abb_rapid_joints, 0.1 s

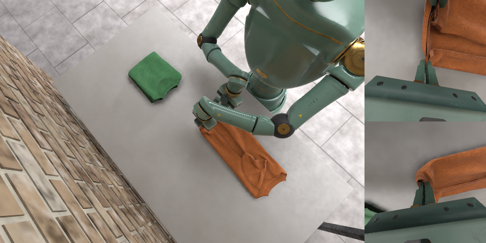R joints 33 14 -65 116 65 -134 125, 358 -21 866, 31 3 -95, 7 100 5, 3. L joints 66 1 -77 69 92 -110 -86, 482 -26 867, 1 1 -100, 9 100 1, 5. Torso joints 363. Base. Camera 729 196 1979, -16 -26 -95, -74 67 -6
T_ROB_R: MoveAbsJ [33.4,13.6,-65.2,116.4,65.4,-134.4,124.8], vmax, fine, tool0;
T_ROB_R: g_MoveTo 3.1;
T_ROB_L: MoveAbsJ [65.7,1.2,-76.5,68.6,91.8,-109.6,-86.1], vmax, fine, tool0;
T_ROB_L: g_MoveTo 4.9;
Set_torso [363.1];
Set_base [0.0,0.0,0.0];

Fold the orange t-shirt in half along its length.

T_ROB_R: MoveAbsJ [34.2,9.0,-64.0,115.5,70.4,-142.6,129.7], vmax, fine, tool0;
T_ROB_R: g_MoveTo 0.0;
T_ROB_L: MoveAbsJ [67.2,4.7,-75.8,73.5,95.6,-112.9,-83.6], vmax, fine, tool0;
T_ROB_L: g_MoveTo 6.3;
Set_base [0.0,-0.2,0.0];
